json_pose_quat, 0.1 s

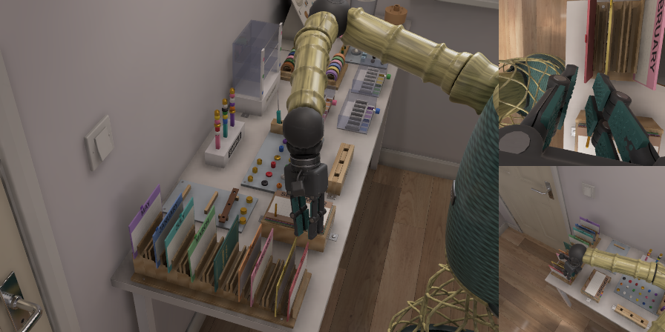R 502 130 160, -16 26 -95, 91 -33 -24, 22. Base. Camera 425 1062 1091, 17 -75 -64, -97 -23 1
{"arm": {"position": [0.502, 0.130, 0.160], "rotation": [0.153, -0.814, -0.560, -0.005], "gripper": 0.022}, "base": [0.000, 0.000, 0.000]}

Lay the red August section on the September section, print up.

{"arm": {"position": [0.503, 0.149, 0.160], "rotation": [0.093, -0.790, -0.606, -0.005]}}
